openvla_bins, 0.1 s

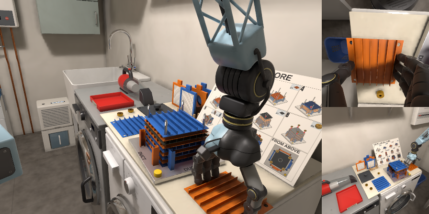R 159 201 511, -1 93 37, -49 -32 81, 115, tips 0 -70 176, 30 68 178, 0 68 178, -30 68 178. Base. Camera 402, 3 -93 -36

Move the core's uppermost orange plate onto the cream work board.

128 128 128 128 128 128 190 128 123 128 128 132 128 128 131 128 128 131 128 128 128 128
